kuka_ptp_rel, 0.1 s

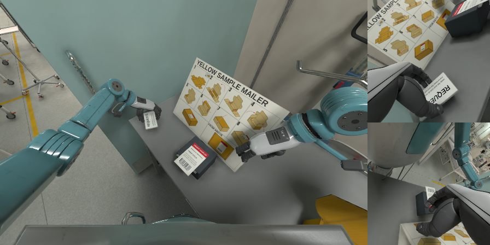R joints 57 75 -60 140 91 -63 -34, 295 -208 1057, 12 -10 -99, -2 99 -10, 39, tips 15 20 124, 21 74 126, 4 74 125. L joints 52 18 -34 51 70 -72 -67, 566 164 903, 0 -1 -100, -28 96 -2, 54, tips 15 -11 124, 21 -80 125, 4 -80 125. Torso joints 403. Base. Head 0 52. Camera 115 0 1452, 61 0 -79, 0 -100 0

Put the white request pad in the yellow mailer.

R: PTP_REL {A1 0.03, A2 -0.13, A3 -0.01, A4 -0.03, A5 -0.06, A6 -0.08, A7 0.10}
R: GRIP(38.9)
L: PTP_REL {A1 -2.00, A2 1.60, A3 -0.37, A4 7.24, A5 -0.28, A6 -1.86, A7 3.40}
L: GRIP(39.2)
L: SET_index({index_x 0.1, index_y -1.5, index_z 0.5})
